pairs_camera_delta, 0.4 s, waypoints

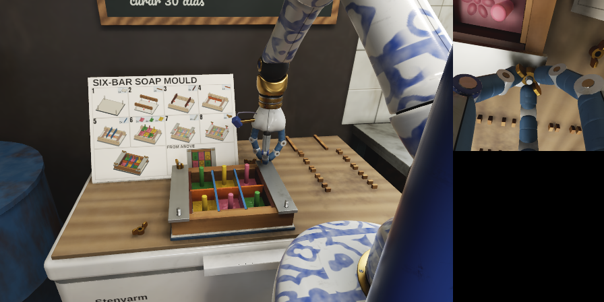R 110 17 827, -1 89 46, 21 -45 87, 12, tips 0 -15 146, 13 8 146, -10 6 144. Base. Camera 1336, 1 -89 -46

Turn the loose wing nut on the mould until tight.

position x=-1 y=+1 z=+0 rotation rx=-0.4 ry=+46.8 rz=+24.3 grip=-12 thumb thumb_x=+0 thumb_y=+9 thumb_z=-4 index index_x=-11 index_y=-7 index_z=-6 middle middle_x=+7 middle_y=-4 middle_z=-4 | base forward=+0 left=+0 turn_left=+0.0
